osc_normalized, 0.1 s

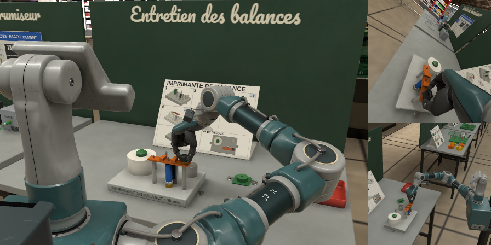R 581 -118 146, 1 0 -100, 54 84 1, 14, tips 15 27 124, 15 67 125, 7 45 63, -10 43 56, -22 41 51. Base. Camera -319 -221 572, 94 11 -33, 11 -99 0

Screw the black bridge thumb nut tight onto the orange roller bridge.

[0.000, 0.000, 0.000, 0.000, 0.000, -0.278, 1.00, -0.005, -0.009, -0.001, 0.000, 0.000, 0.000, 0.000, 0.000, 0.000, 0.000, 0.000, 0.000, 0.006, 0.001, 0.003, 0.000, 0.000, 0.000]
